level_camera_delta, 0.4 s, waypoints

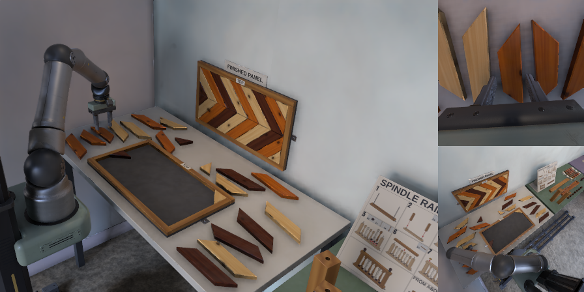R -470 848 1653, 0 100 0, -73 0 -68, 53. Base. Camera 888, 3 49 87, 100 -6 0

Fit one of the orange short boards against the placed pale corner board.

R500530499500500500500
